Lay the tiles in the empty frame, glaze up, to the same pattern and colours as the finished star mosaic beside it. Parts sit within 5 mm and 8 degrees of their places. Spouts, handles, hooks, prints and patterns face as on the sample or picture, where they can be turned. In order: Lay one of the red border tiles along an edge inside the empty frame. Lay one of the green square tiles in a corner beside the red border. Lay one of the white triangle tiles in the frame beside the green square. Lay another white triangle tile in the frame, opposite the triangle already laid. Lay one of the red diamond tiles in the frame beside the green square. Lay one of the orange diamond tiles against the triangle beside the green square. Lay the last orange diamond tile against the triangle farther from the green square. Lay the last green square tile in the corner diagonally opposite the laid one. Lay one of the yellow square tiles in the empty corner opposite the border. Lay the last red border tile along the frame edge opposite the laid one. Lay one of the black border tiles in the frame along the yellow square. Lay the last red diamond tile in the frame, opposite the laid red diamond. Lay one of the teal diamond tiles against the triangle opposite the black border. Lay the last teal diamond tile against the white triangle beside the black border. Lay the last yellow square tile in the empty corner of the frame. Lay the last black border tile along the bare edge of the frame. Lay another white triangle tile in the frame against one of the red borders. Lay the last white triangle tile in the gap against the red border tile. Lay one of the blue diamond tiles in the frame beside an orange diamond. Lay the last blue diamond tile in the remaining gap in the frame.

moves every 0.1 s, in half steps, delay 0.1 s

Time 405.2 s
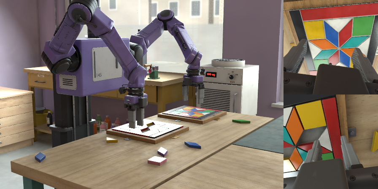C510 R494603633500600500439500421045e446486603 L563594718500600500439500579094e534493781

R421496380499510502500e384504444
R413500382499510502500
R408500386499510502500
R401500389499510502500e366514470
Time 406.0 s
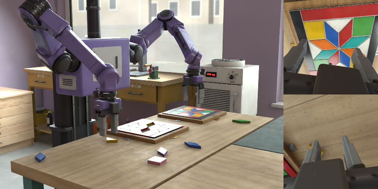C510 R468601598501600500431500428045e407488589 L563594718500600500439500579094e534493781

R380502420502510501500e481428573
R375500424501510503500e539400594
R372496422497512501500e562404591
R371494424496512500500e556432574
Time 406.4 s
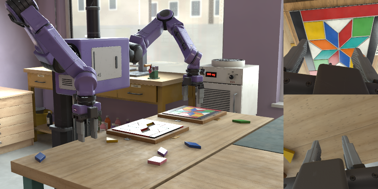C510 R449603586500600502427502431045e398482597 L563594718500600500439500579094e534493781

R367494426496512500500e539456552
R366500435496510500500e519476530
R372506446497510501500e503492511
R388516460497508501500e497504493
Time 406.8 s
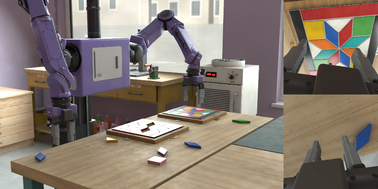C510 R429602575501600501423501436045e405473606 L563594718500600500439500579094e534493781

R414526471499508502500e500512481
R444528485
R467520492
R485510498499502502500
